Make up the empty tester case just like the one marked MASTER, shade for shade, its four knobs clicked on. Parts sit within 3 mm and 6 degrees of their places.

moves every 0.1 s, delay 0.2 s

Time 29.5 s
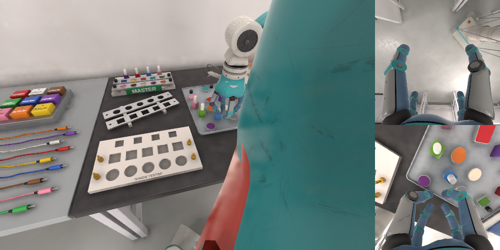C544 R532577341500600500600500501026t500480623i520500623m500520623r480500623e599498335 L383463171501600500552500586126t500573623i573500623m500427623r427500623e418438115 E440545

hold
R500495502
R500491505
R499492513
R498495520
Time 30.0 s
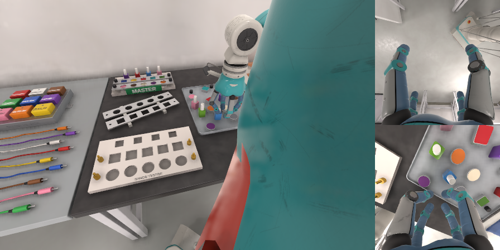C544 R532576342500600500600500501026t500480623i520500623m500520623r480500623e599497336 L383463171501600500552500586126t500573623i573500623m500427623r427500623e418438115 E440545

R497499524
R497503522
R499505513
R500505504
hold
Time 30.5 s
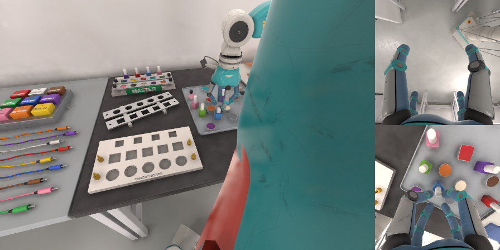C544 R531576353500600500600500501026t500480623i520500623m500520623r480500623e597495339 L383463171501600500552500586126t500573623i573500623m500427623r427500623e418438115 E440545

R500500500
hold
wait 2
R500502500500499500500
R500506500500498500500
R500510500
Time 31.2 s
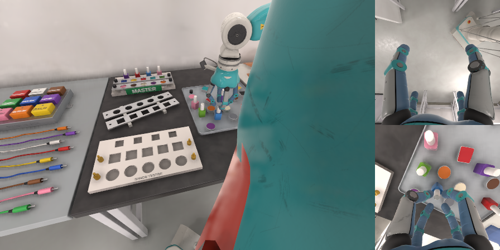C544 R531577353500600500600500501026t500480623i520500623m500520623r480500623e596496339 L383463171501600500552500586126t500573623i573500623m500427623r427500623e418438115 E440545

R500512500
R500510500
R500505500
R500501500
hold
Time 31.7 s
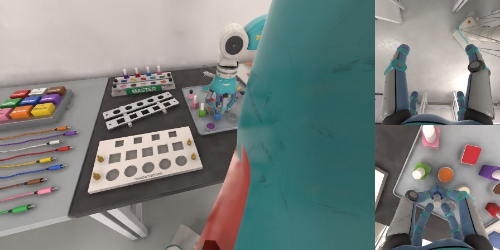C544 R531583353500600500600500503026t500480623i520500623m500520623r480500623e595500338 L383463171501600500552500586126t500573623i573500623m500427623r427500623e418438115 E440545

hold
Rt500505500i496500500m500496500r504500500
Rt500506500i495500500m500495500r505500500
Rt500506500i495500500m500495500r505500500
R501499500t500506500i494500500m500494500r506500500
Rt500506500i494500500m500494500r506500500
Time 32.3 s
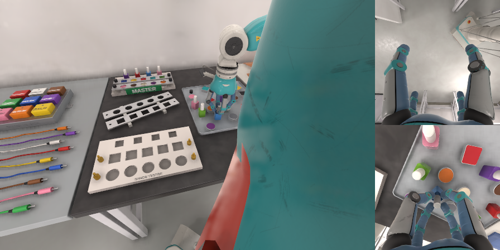C544 R531583353500600500600500503019t500485624i517500623m500517623r483500623e595500338 L383463171501600500552500586126t500573623i573500623m500427623r427500623e418438115 E440545

Rt500506500i494500500m500494500r506500500
Rt500501499i494500499m500499499r501500499
Rt500504497i495500497m500494497r506500497
Rt500508495i490500494m500488493r512500493
Rt500511494i487500492m500484492r516500492
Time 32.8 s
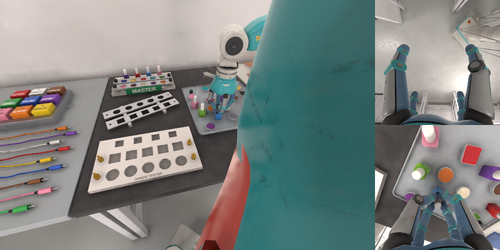C544 R531583353500600500600500503012t500489624i511500624m500514624r487500624e595500338 L383463171501600500552500586126t500573623i573500623m500427623r427500623e418438115 E440545

R500498500t500509496i490500495m500487494r512500494
R500496500t500508496r512500494
R500492500m500487493
R498488498i490500494r513500493
R495485497
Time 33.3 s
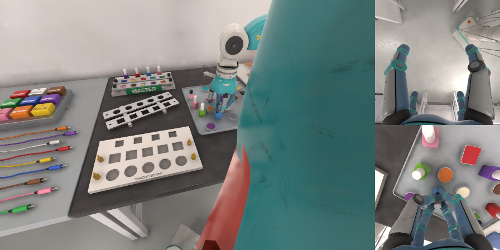C544 R531582353500600500600500502009t500490623i511500623m500513624r488500623e595500338 L383463171501600500552500586126t500573623i573500623m500427623r427500623e418438115 E440545

R485488492500498500500t500509496i489500494m500486493
R474493487500497500500t500509495
R464497483500497500500r514500492
R458498481500496500500i488500494m499485492e468530504
R456498480500496500500t500509495m499485492
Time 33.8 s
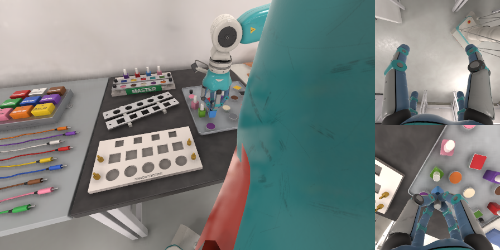C544 R522578349500600500600500505009t500490623i510500623m500512624r488500623e592501340 L383463171501600500552500586126t500573623i573500623m500427623r427500623e418438115 E440545

R456498480500496500500i488500493
R456498479500496500500t500510495m499484491r515500492
R456498479500496500500i487500493m499484491
R456499480500496500500
R457499480500496501500m499484491
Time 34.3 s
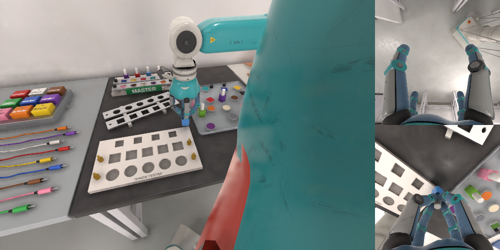C544 R497577338500600500599500513009t500490623i510500623m500512624r488500623e572516343 L383463171501600500552500586126t500573623i573500623m500427623r427500623e418438115 E440545

R463498483500496501500m499484491r516500491
R471498486500497500500t500511494i486500492m499483490e470511493
R482499491500498500500m499483490
R490499495
R496499498m499483491
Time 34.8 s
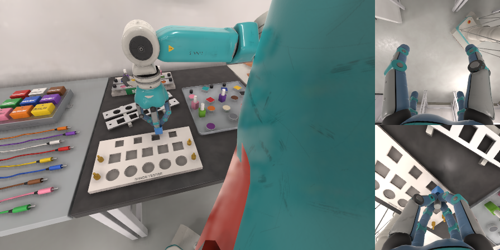C544 R478577330500600500598500520009t500490623i510500623m500512623r488500623e550524341 L383463171501600500552500586126t500573623i573500623m500427623r427500623e419438115 E440545

hold
R500499499m499483491
Rm499483490
Rm499483490r516501491
Rm499483490r516501491
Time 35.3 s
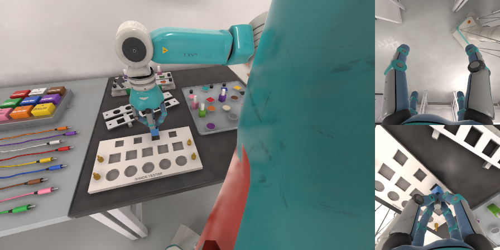C544 R475577329500600500598500520009t500490623i510500623m500512624r488500623e547525340 L383463171501600500552500586126t500573623i573500623m500427623r427500623e418438115 E440545

Rm499483491r516501491
Ri487501493m498483491r516501491
Ri487501493m498483491r516501491
R500501499499498498500i487501492m498483490r516501491
R500505497498496497500i487501492m498483490r516501491
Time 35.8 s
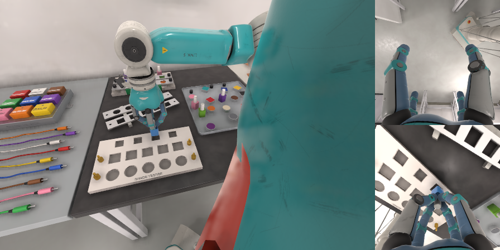C544 R475577329500600500598500520009t500490623i510500623m500512624r488500623e547525340 L383463171501600500552500586126t500573623i573500623m500427623r427500623e418438115 E440545

R499510498i487501492m498483490r516501491
R499512499i487501493m498483490r516501491
R501509500i487501493m498483491r516501491
R501504500i487501493m498483490r516501491
Ri487501493m498483490r516501491
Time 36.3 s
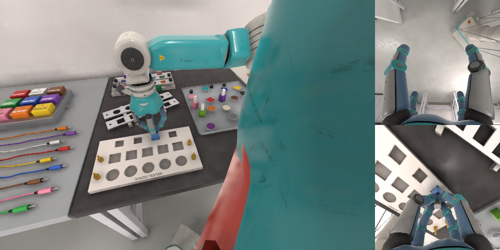C544 R475582328503600498597498524009t500490623i510500623m500512623r488500623e545525340 L383463171501600500552500586126t500573623i573500623m500427623r427500623e418438115 E440545

Ri487501493m498483490r516501491
Ri487501493m498483490r516501491
Rt499511494i487501493m498483490r516501491
Rt500508496i490501495m498487493r513501493
Rt500503499i497500499m499495498r504500498
